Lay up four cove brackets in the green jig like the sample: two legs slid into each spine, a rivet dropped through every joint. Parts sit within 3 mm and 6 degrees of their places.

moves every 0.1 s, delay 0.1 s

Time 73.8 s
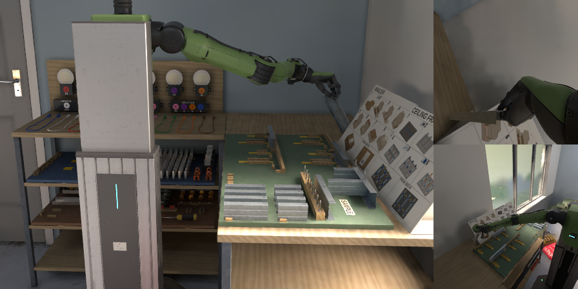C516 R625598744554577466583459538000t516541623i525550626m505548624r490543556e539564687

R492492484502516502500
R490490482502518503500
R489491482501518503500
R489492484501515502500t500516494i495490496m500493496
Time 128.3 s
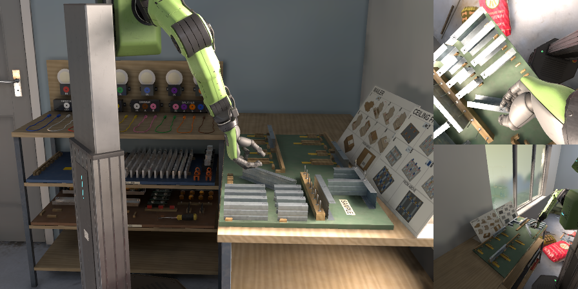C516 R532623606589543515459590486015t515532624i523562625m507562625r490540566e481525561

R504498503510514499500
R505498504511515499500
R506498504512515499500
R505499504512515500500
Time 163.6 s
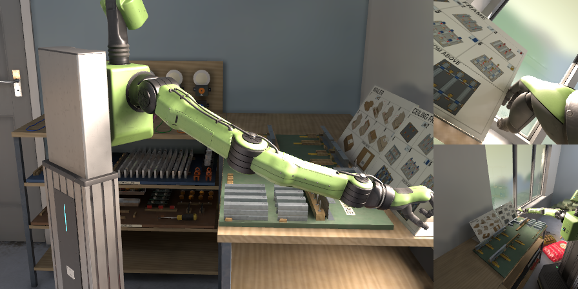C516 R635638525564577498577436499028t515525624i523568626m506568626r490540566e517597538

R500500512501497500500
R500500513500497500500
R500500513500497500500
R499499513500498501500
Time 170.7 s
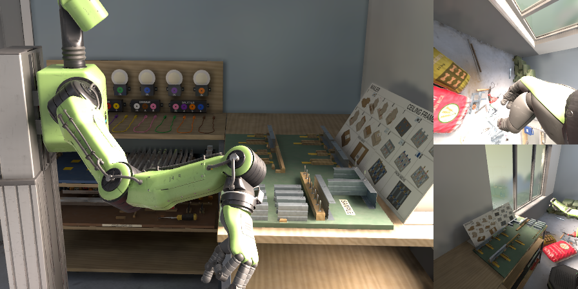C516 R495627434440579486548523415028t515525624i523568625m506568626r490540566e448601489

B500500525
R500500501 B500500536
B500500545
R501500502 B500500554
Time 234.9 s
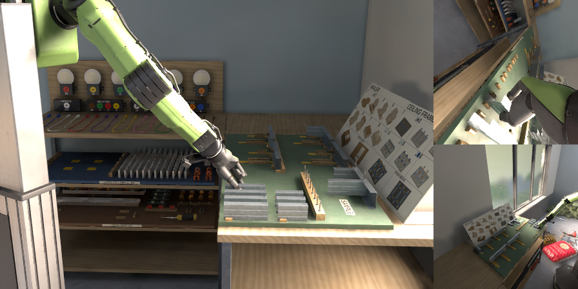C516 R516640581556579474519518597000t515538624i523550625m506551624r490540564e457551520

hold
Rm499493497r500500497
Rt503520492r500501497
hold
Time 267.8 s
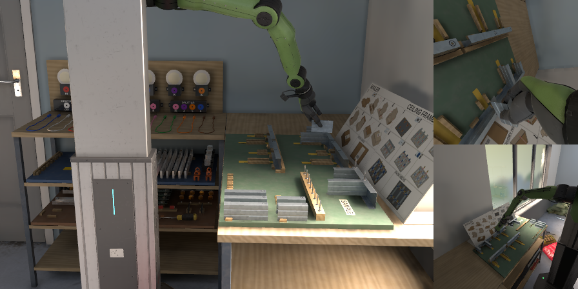C516 R598616691556578474505528596000t515541624i523553625m505551626r490543556e540511656

hold
hold
hold
hold
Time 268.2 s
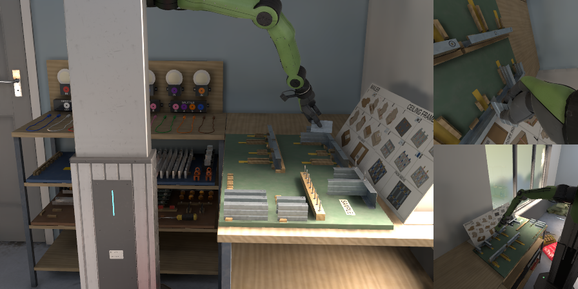C516 R597617693557578473505529595000t515541624i523553625m505551626r490543556e540511654

hold
hold
hold
hold
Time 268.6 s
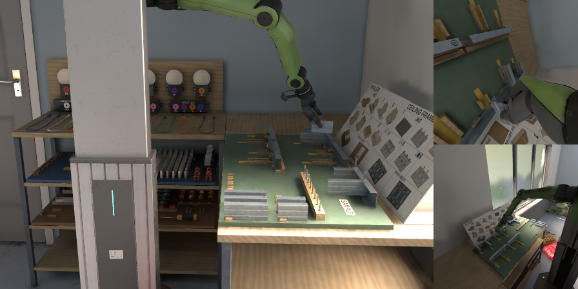C516 R598617692556578473505529596000t515541624i523553625m505551626r490543556e540511654

R500502500
R500509499e500510500
R500518499e500518499
R500523500e499524498
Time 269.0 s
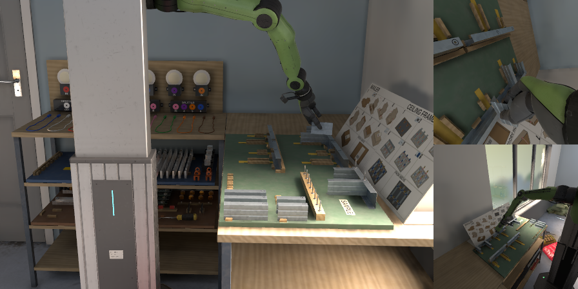C516 R597619692556578473505529596000t515541624i523553625m505551626r490543556e540513654

R500524501e499525498
R500520501e501520502
R500513501e501513502
Rt497520491i498490496m500489494
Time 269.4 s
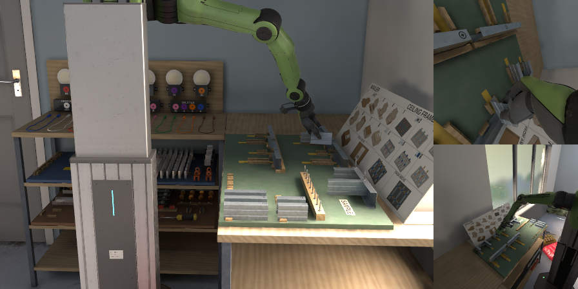C516 R598629692556578473505529596000t515541624i523553625m505551626r490543556e540523653

hold
R499499499
hold
hold
hold
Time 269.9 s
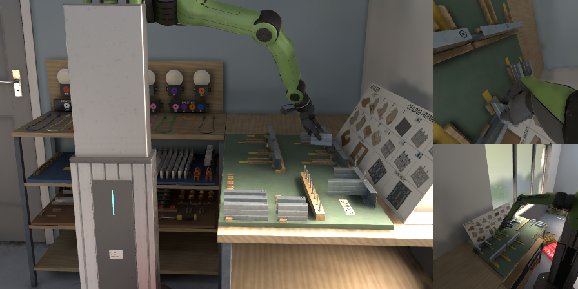C516 R598629692556578473505529595000t514540624i523552624m504551625r490543556e540524654

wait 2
R499500503501500499500
R499501506502500499500
R499501507503500499500
R500501506503500499500
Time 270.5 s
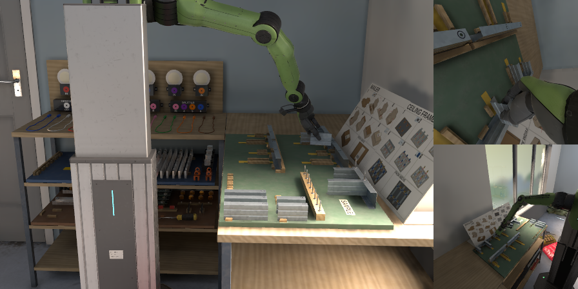C516 R597630693557578474505528596000t514540624i523552624m504551625r490543556e539525653

R500505503503500499500
R500509500504499499500
R499514498504499499500
R499516498504499499500
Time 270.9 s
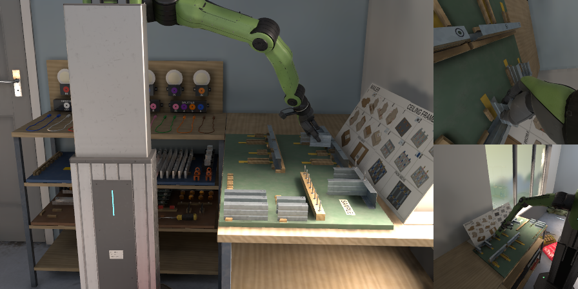C516 R598632695558578479505523597000t514540624i523552624m504551625r490543556e537530650

R499514499504499499500
R500511500503499499500
R500509500
R499508500502500500500
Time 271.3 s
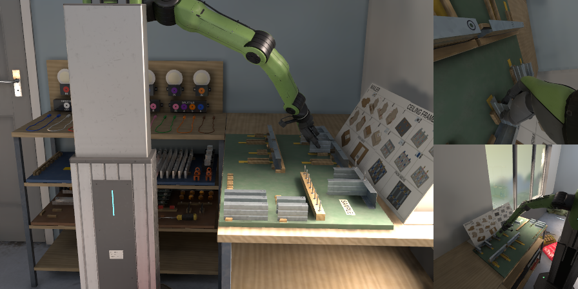C516 R597638694559579483504518598000t514540624i523552624m504551625r490543556e533540647

R499505500
hold
Rt499522490
hold
R500501500500500500500
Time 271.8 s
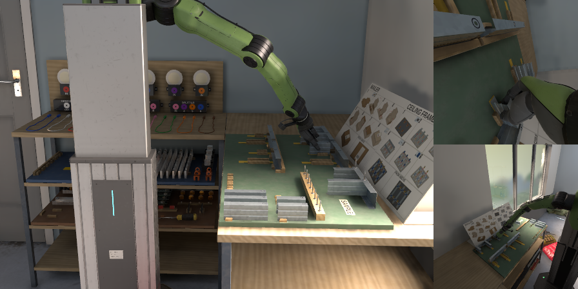C516 R597640694559579484504516599000t514540624i523552624m504550625r490543556e532543647

hold
hold
R502500499
R505500499501499500500
R507500499502499500500
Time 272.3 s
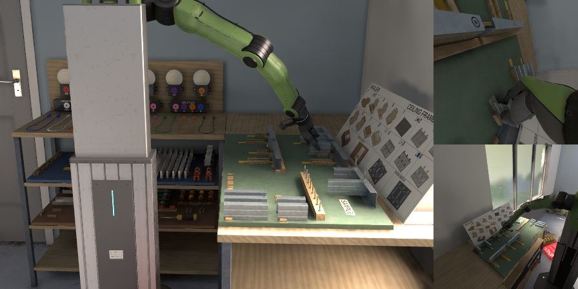C516 R598640694560579485504516599000t514540624i523552624m504550625r490543556e531544647

R508500499502500499500
R508500499502500499500
R508501499502500499500
R508500499502500499500
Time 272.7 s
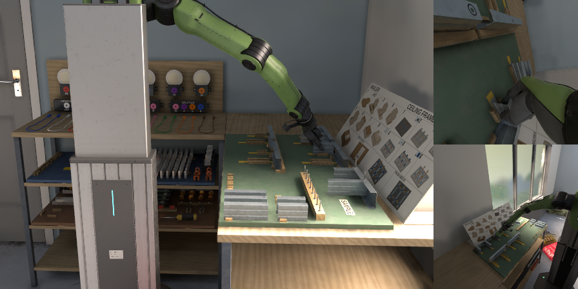C516 R601640694560579487504514599000t514540624i523551624m504550625r490543556e531546648

R507500500502500499500
hold
hold
hold
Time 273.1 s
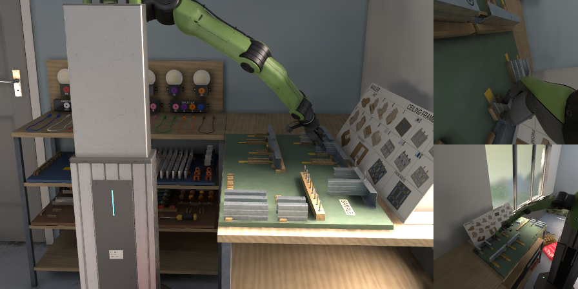C516 R603640694561578489504511599000t514540624i523551624m504550625r490543556e530548649

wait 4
Rt499512496i499495498m501495497
R500500500t500501500i500499500m500499500
R500499500t500499500i500502500m500501500
Rt500498500i500503500m499503500
R500500500500501500500t499497500i500504500m499504500
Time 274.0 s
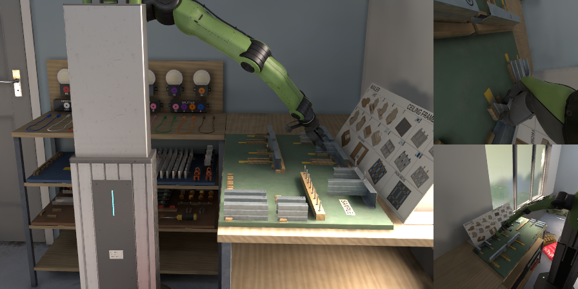C516 R603640694561578489504511599000t514537625i523553624m504551625r490543556e530548649

R499499501t500493499i500508500m499510500r500499502
R499499502t500486499i500516500m501517500r500498506
R499499503t501488500i500514501m502515500r500497507
R500500503m503509500r500498506
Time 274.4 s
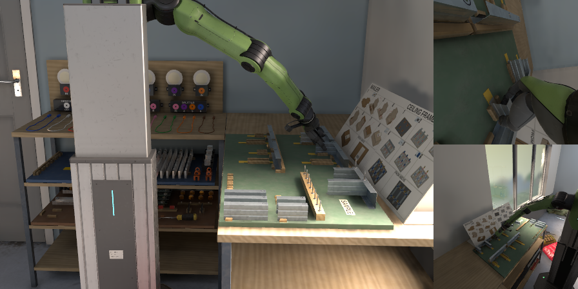C516 R603639694561578488505511599022t514528624i523565624m504565625r490542560e530547649

R500500503500500499500r500499504
R500499502m501501500
R500499502
R500498502r500500501
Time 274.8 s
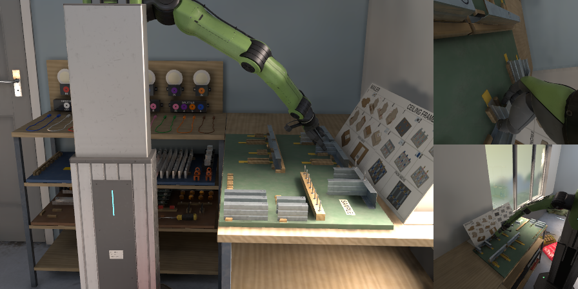C516 R603639696562578488505511599033t515523625i523570625m506570625r490540565e530548649

R500497501
R500493501500500501500
R500490500500499502500
R500486500499499503500
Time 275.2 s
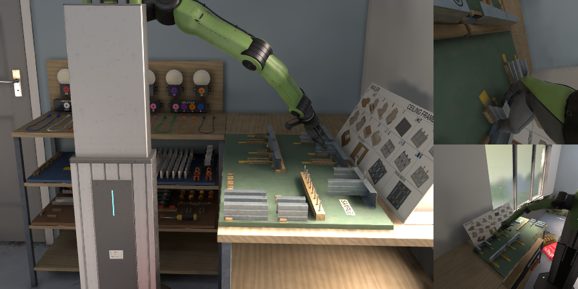C516 R604637696561579488505511599033t515522625i523570625m506571625r490540566e531546649

R498483502498499503500
R488484513495494502500
R477486522492488500500
R470489526490485498500
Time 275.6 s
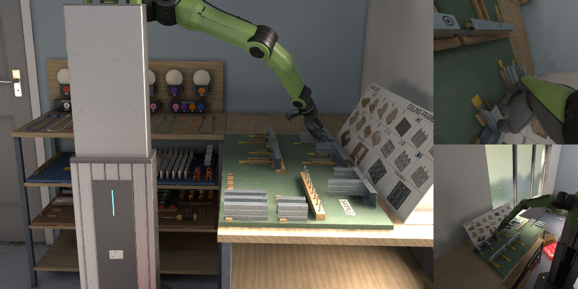C516 R600631700559580488497517599033t515522625i523570625m506571625r490540566e535536650

R467491525490485496500
R464493524490486495500
R461494523491487494500
R457496522493489495500
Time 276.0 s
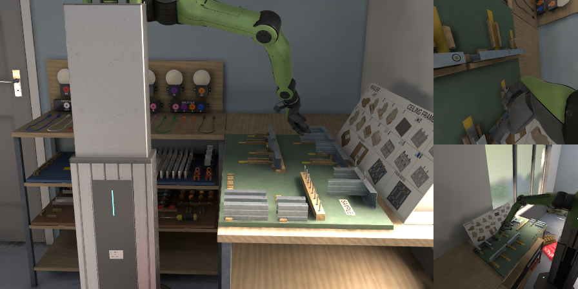C516 R588628709565575490480530593033t515522625i523570625m506571625r490540566e540524655

R454496520496492497500
R452497517500495500500
R451498514502496502500
R451499511503496505500
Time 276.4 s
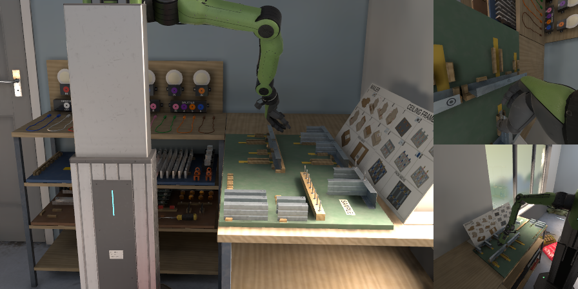C516 R566626719570572495469536588033t515522625i523570625m506571625r490540566e541521660

R453501508503497507500
R461501505503498506500
R472500503502498505500
R486499501
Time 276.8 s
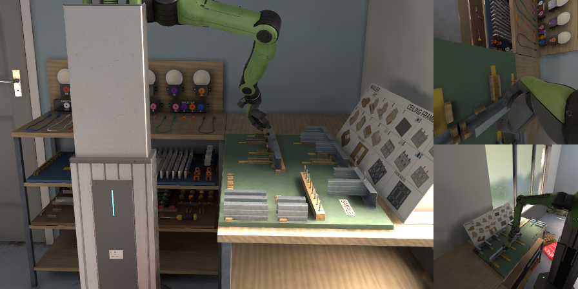C516 R548626723564577500463530588033t515522625i523570625m506571625r490540566e540524657

hold
R499501500
hold
hold
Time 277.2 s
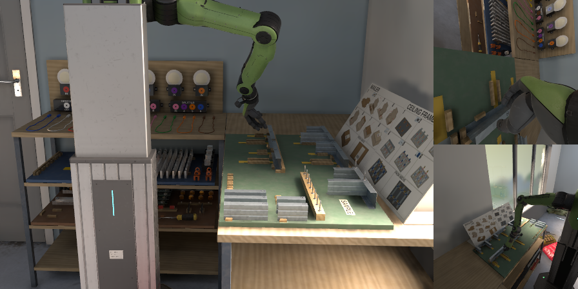C516 R545626723562578502462529588033t515522625i523570625m506571625r490540566e540525655

B500500499
B500500493
B500500481
R501500499 B500500467
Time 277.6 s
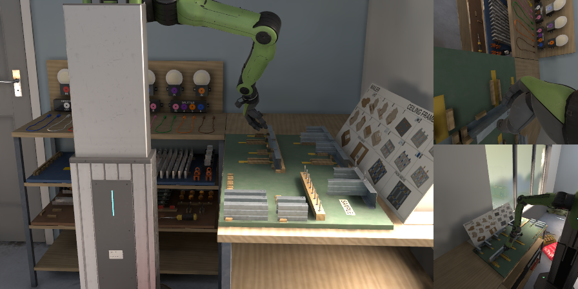C516 R546626722562578501463529588033t515522625i523570625m506571625r490540566e540525654

B500500455
B500500445
R500500499 B500500436
B500500429
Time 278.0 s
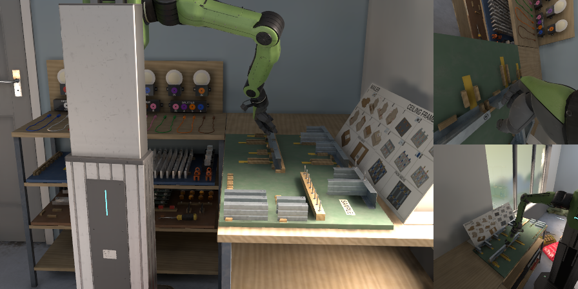C516 R555626702562578492476529593033t515522625i523570625m506571625r490540566e539525639

B500500425
B500500424
B500500425
B500500429
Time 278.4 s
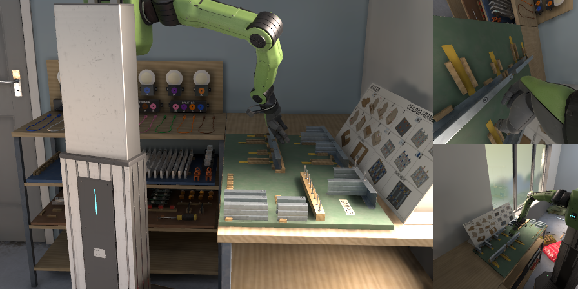C516 R563626669558578478497529596033t515522625i523570625m506571625r490540566e533525612

B500500435
B500500443
B500500453
B500500465
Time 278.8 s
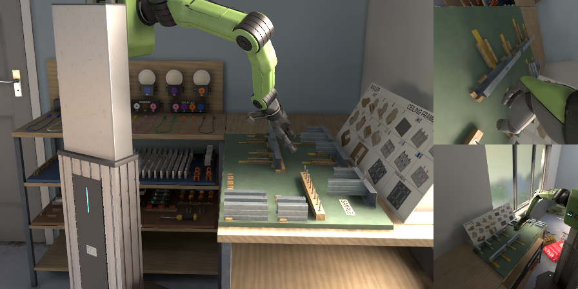C516 R564626640553578468515529595033t515522625i523570625m506571625r490540566e523525589

B500500478
hold
R500499502 B495500499
B484500502
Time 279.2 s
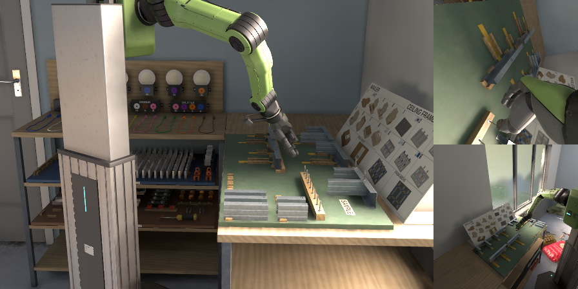C516 R563626632551578465521529594033t515522625i523570625m506571625r490540566e518525581

B472500502
B461500502
B452500502
B445500502
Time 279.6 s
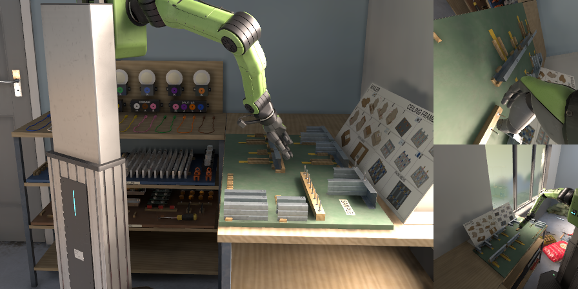C516 R555626622551578465520529593033t515522625i523570625m506571625r490540566e512525573

B440500502
B435500502
B433500502
B434500502
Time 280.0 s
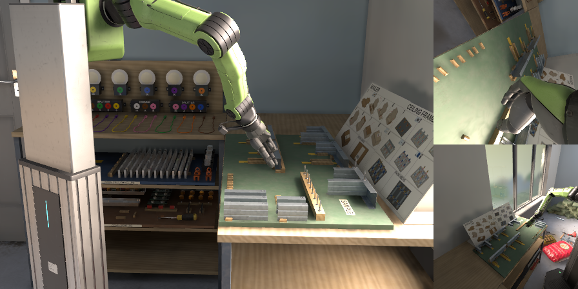C516 R539626601552578465520529594033t515522625i523570625m506571625r490540566e497525553

B437500502
B441500502
R501501502 B448500501
B457500501
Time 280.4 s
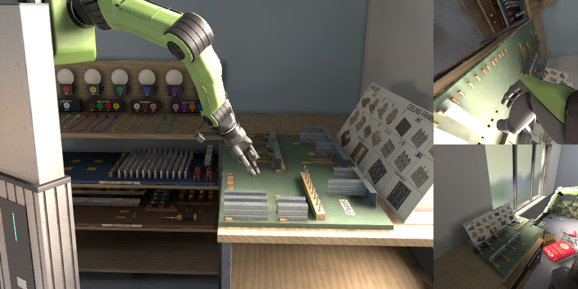C516 R523626580552578465519529594033t515522625i523570625m506571625r490540566e481525531

B466500501
B476500501
B488500500
hold
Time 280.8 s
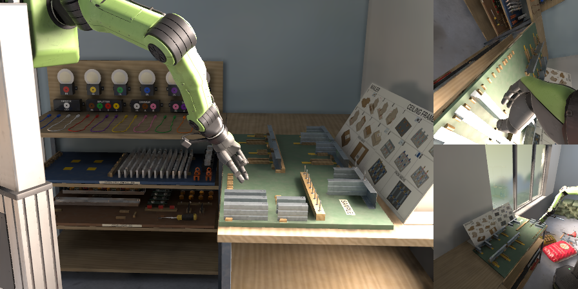C516 R515626570552578466519528594033t515522625i523570625m506571625r490540566e472525518

hold
B500500500
hold
hold
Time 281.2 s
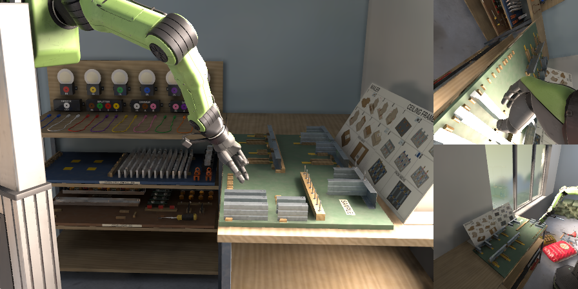C516 R516626571552578465519529594033t515522625i523570625m506571625r490540566e471525518

hold
hold
hold
hold
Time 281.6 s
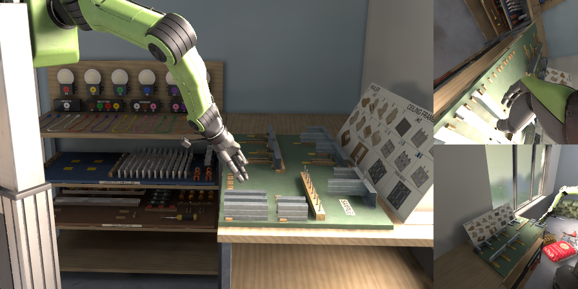C516 R515626570552578466519529594033t515522625i523570625m506571625r490540566e471525518

R500502500502500500500t500502500
R500505501503499500500t501507498i500497499m500497499r500500499
R501509502505499500500t500502500i500498500m500498500r501500500
R502513502506499500500t501507498i500497499m500497499r500500499
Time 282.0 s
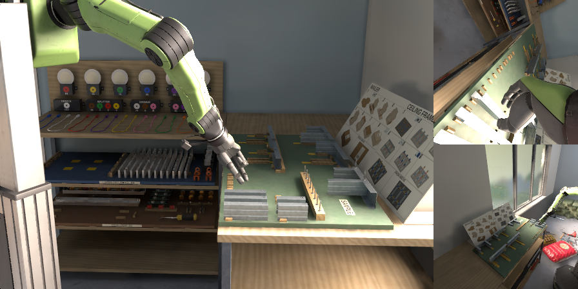C516 R515627570552579468518526595028t515526624i523569625m506569625r490540566e470527517

R500516501505499498500t501513497i499494499m500494498r500500497
R499518500503499497500t500498500i500500501m500500501r500500501
R499517500502499497500t499494502i501502501m500502501
R500515501501500497500i501503501r500500502
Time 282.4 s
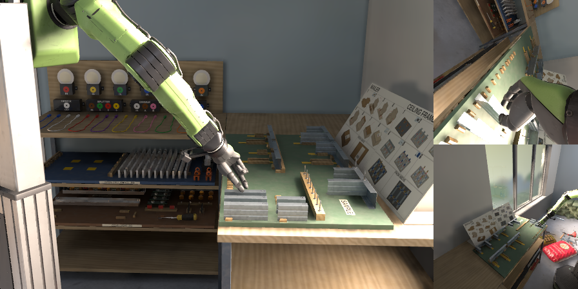C516 R516635571555580474518519597020t515531623i523566625m506566625r490540565e460539514

R500512501
R500509501500500499500t500499500
hold
R500501501
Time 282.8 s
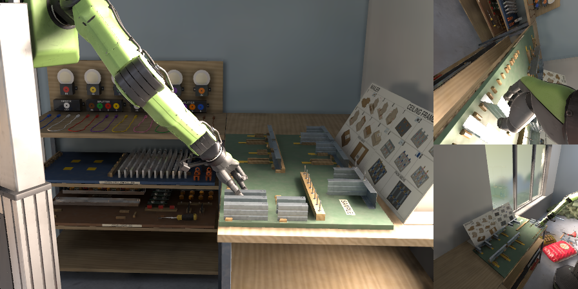C516 R516639571557578475518518597028t515526624i524568626m506568625r490540566e454548514

R499500500500500500500
hold
R500500500
hold
R500500500t500505500i500494500m500495500
R500501499
R500501498t500505500i500494500m500495500
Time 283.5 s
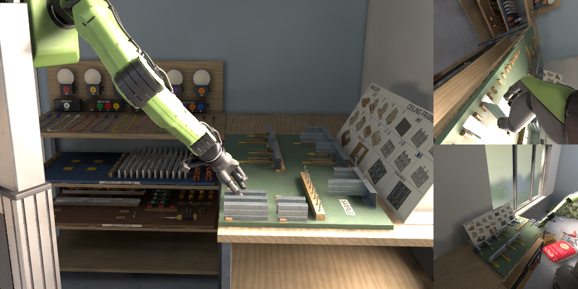C516 R516639571557578475518518597023t515528624i524565626m506566625r490540566e453549514

Rt500504500i500494500m500495500
R500501498t500504500i500494500m500495500
Rt500505500i500493500m500495500
R499501498t500505500i500493500m500495500
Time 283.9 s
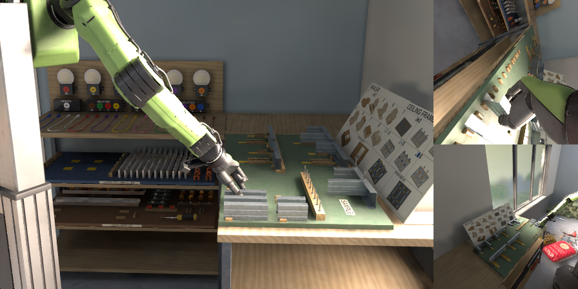C516 R516640570557578475518518597011t515532625i524558626m506560625r490540566e453549514

R499501498t500505500i500494499m500495500
R500501498500500500500t500505500m500495500
Rt500506500m500495500
Rt501505498i499498499m500499499
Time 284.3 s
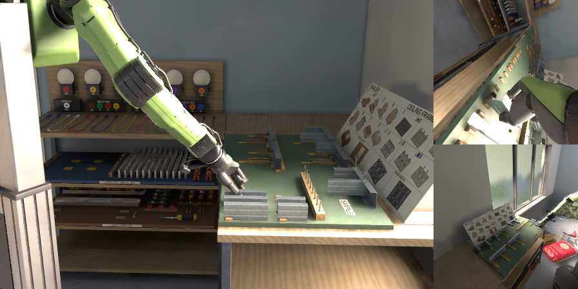C516 R516640569557578475518518597001t515537625i524551625m506554625r490540566e453549514

Rt502512495i498493497m500497497r500501498
Rt502519492i497490496m500493495r500500497
Rt502519492i497489496m499492496r500500497
Rr500500497
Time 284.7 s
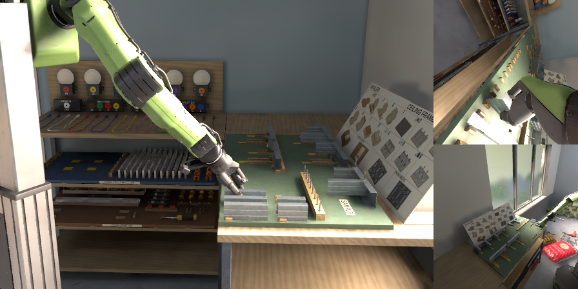C516 R516640569557578475518518597000t515540624i524551625m507552624r490540564e453549514

Rt503519492r500500497
Rr500500497
Rr500500497
hold
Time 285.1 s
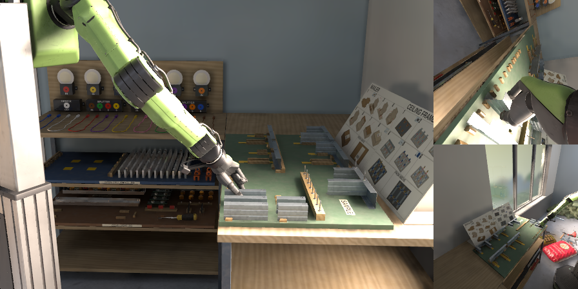C516 R516640569557578475518518597000t514539624i524550625m505552624r490540560e453549514

Rr500501497
hold
R500497500
R500493501499500501500i497489495r500501499
R500488501498500501500
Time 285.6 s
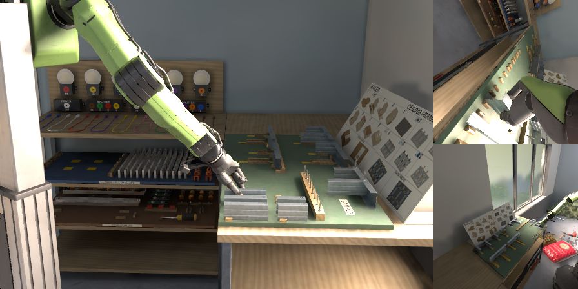C516 R516640569556578474518518597000t514539624i524550625m505552624r490541557e453548514

R500484501497500501500
R500480502496500501500
R501475503494501501500
R500474503493501500500
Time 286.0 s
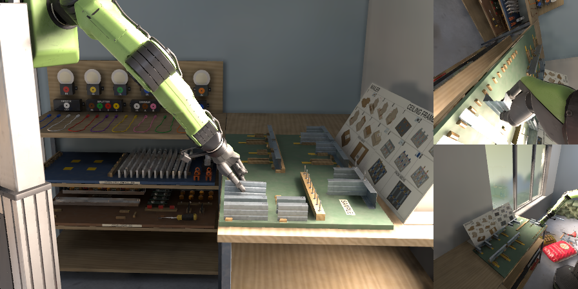C516 R516632570555578470518523596000t514539624i525548625m505552624r490542556e460539514

R500475503492502500500
R499479503493502499500
R499485503495501499500
R499491501497501499500
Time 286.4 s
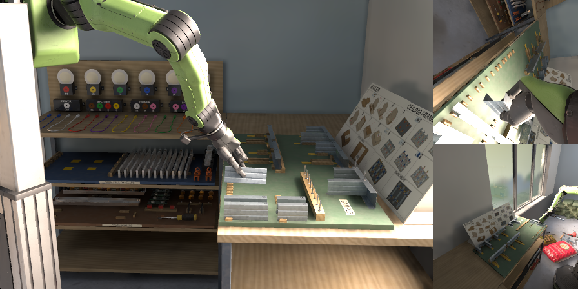C516 R516622571555574461520533592000t514539624i525548625m505552624r490542556e473523519

hold
hold
hold
R500500500
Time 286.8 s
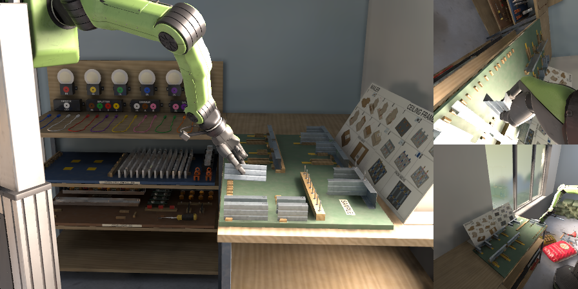C516 R516621571555573459521535591000t514539624i525548625m505552624r490542556e476519522

hold
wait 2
R508500499502501499500
R517501498504503499500
R528503495507506498500
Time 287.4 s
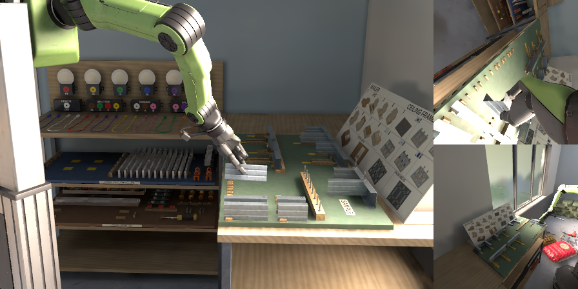C516 R517621571555573460522534591000t514539624i525548625m505552624r490542556e476520522

R537504492510508498500t504520492m500493497r500501499
R539504489511508498500i495490495
R537504488511508497500
R528504491509506498500
